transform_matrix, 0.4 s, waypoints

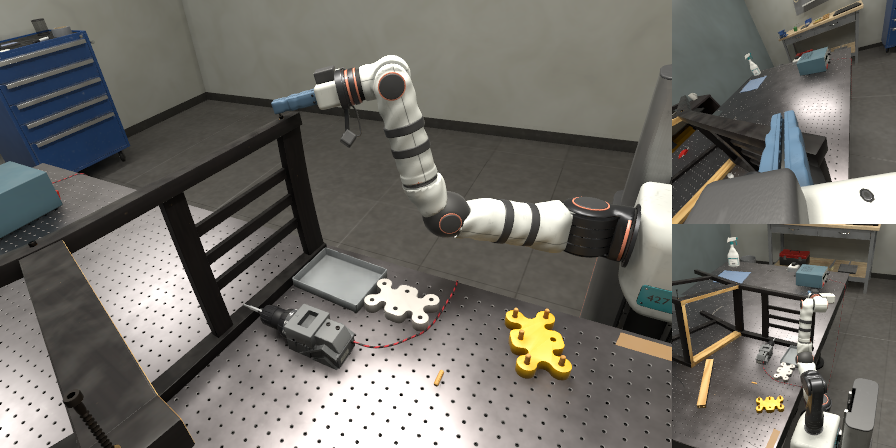R 255 -703 353, 45 -87 -18, -89 -44 -9, 3. Camera 876 -182 627, -68 -47 -56, -51 86 -10
matrix: -0.001 -0.892 0.451 0.255 -0.201 -0.442 -0.874 -0.703 0.980 -0.092 -0.178 0.353; gripper: 0.003

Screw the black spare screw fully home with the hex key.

matrix: 0.000 -0.885 0.466 0.255 -0.207 -0.456 -0.866 -0.699 0.978 -0.096 -0.183 0.352; gripper: 0.000
